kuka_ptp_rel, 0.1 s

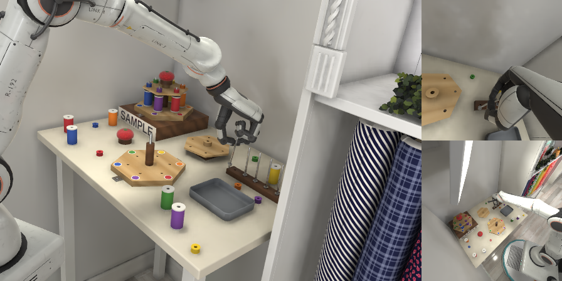R joints 26 19 97 -41 40 39, 640 -337 94, 0 -1 -100, 58 -82 1, 0, tips 25 53 154, 27 75 157, 9 62 94, -14 58 84, -30 57 76. Torso joints 422. Camera -412 -619 587, 86 30 -41, 37 -92 12

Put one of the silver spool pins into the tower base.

PTP_REL {A1 -1.17, A2 -3.13, A3 3.96, A4 -1.98, A5 -0.51, A6 3.11}
GRIP(0.5)
